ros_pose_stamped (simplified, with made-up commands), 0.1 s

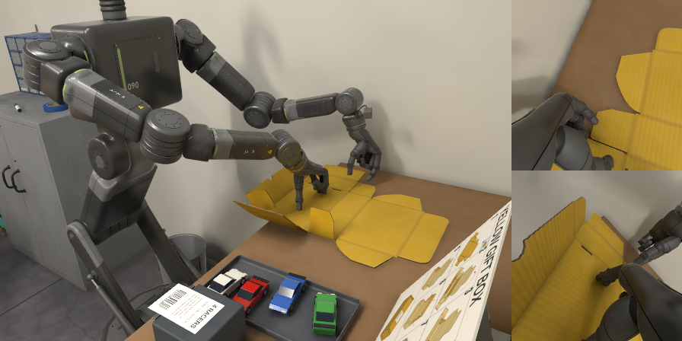R 470 206 814, 15 1 -99, 7 100 2, 96, tips 15 -13 123, 24 105 124, 6 105 125, -10 40 67, -21 39 60. L 553 363 845, -12 -45 -89, -67 -62 40, 33, tips 15 -14 124, 15 -80 126, 6 -43 74, -10 -40 66, -22 -39 60. Base. Camera 970 -730 1390, -54 73 -41, 82 57 -5
right_pose: {position: {x: 0.4699, y: 0.2062, z: 0.8143}, orientation: {x: 0.036, y: 0.996, z: 0.008, w: 0.076}}
right_gripper: {position: 0.0960}
right_thumb: {thumb_x: 0.0154, thumb_y: -0.0133, thumb_z: 0.1226}
right_index: {index_x: 0.0238, index_y: 0.1055, index_z: 0.1244}
right_middle: {middle_x: 0.0062, middle_y: 0.1046, middle_z: 0.1246}
right_ring: {ring_x: -0.0100, ring_y: 0.0401, ring_z: 0.0665}
right_little: {little_x: -0.0209, little_y: 0.0389, little_z: 0.0595}
left_pose: {position: {x: 0.5528, y: 0.3630, z: 0.8445}, orientation: {x: 0.900, y: -0.365, z: 0.031, w: 0.237}}
left_gripper: {position: 0.0327}
left_thumb: {thumb_x: 0.0150, thumb_y: -0.0138, thumb_z: 0.1243}
left_index: {index_x: 0.0146, index_y: -0.0796, index_z: 0.1257}
left_middle: {middle_x: 0.0060, middle_y: -0.0434, middle_z: 0.0745}
left_ring: {ring_x: -0.0099, ring_y: -0.0402, ring_z: 0.0665}
left_little: {little_x: -0.0215, little_y: -0.0389, little_z: 0.0598}
base: {forward: 0.0000, left: 0.0000, turn_left: 0.000}

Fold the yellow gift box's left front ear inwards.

right_pose: {position: {x: 0.4694, y: 0.2024, z: 0.8039}, orientation: {x: 0.035, y: 0.996, z: 0.002, w: 0.076}}
right_thumb: {thumb_x: 0.0153, thumb_y: -0.0126, thumb_z: 0.1232}
right_index: {index_x: 0.0238, index_y: 0.1057, index_z: 0.1244}
right_middle: {middle_x: 0.0064, middle_y: 0.1071, middle_z: 0.1252}
right_ring: {ring_x: -0.0101, ring_y: 0.0403, ring_z: 0.0661}
right_little: {little_x: -0.0205, little_y: 0.0389, little_z: 0.0593}
left_pose: {position: {x: 0.5527, y: 0.3488, z: 0.8603}, orientation: {x: 0.882, y: -0.428, z: -0.010, w: 0.197}}
left_gripper: {position: 0.0324}
left_thumb: {thumb_x: 0.0151, thumb_y: -0.0139, thumb_z: 0.1243}
left_index: {index_x: 0.0149, index_y: -0.0790, index_z: 0.1254}
left_middle: {middle_x: 0.0060, middle_y: -0.0438, middle_z: 0.0745}
left_ring: {ring_x: -0.0099, ring_y: -0.0399, ring_z: 0.0664}
left_little: {little_x: -0.0209, little_y: -0.0389, little_z: 0.0599}
